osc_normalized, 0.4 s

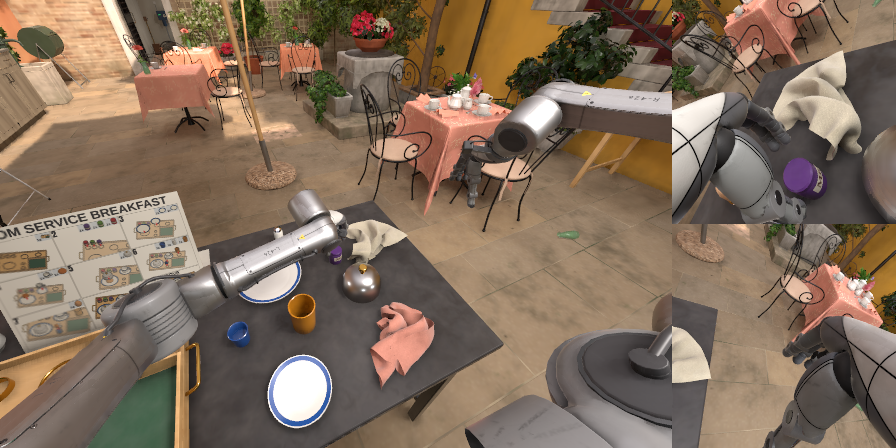R 559 -540 1084, 1 1 -100, 91 -42 0, 104, tips 9 -10 133, 25 112 135, 7 113 135, -11 113 131. L 654 -218 897, 0 0 -100, -70 71 0, 65, tips 12 -10 134, 26 -91 136, 7 -92 136, -11 -44 71. Base. Head -20 41. Camera 135 -33 1466, 70 -26 -66, -34 -94 0

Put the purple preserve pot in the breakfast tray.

[0.000, 0.000, 0.000, 0.000, 0.000, 0.000, -1.00, 0.000, 0.000, 0.000, 0.000, 0.000, 0.000, 0.000, 0.000, 0.000, 0.000, 0.000, 0.000, 0.006, -0.003, -0.188, -0.001, -0.004, 0.007, -0.26, 0.000, 0.000, 0.000, 0.000, 0.000, 0.000, 0.000, 0.000, 0.000, 0.000, 0.000, 0.000, 0.000, 0.000, 0.000, 0.000, 0.000]
